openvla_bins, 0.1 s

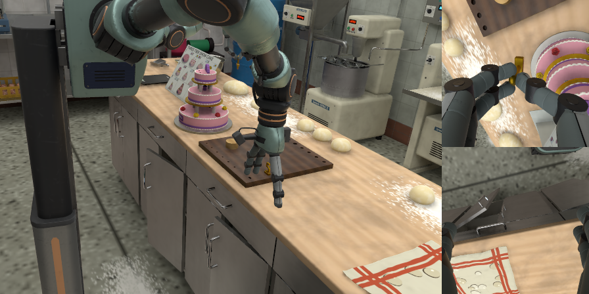R 98 82 943, -6 91 41, -31 -41 86, 126, tips 0 -75 146, 12 74 147, -12 74 147. L 71 -384 1761, 17 89 41, -98 18 2, 0, tips 0 8 145, 12 -7 146, -12 -7 146. Base. Camera 727, 6 -91 -41

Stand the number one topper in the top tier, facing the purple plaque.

128 128 128 128 128 128 255 128 128 128 128 128 128 128 128 128 128 128 127 128 128 128 0 128 128 128 128 128 128 128 128 128 124 141 137
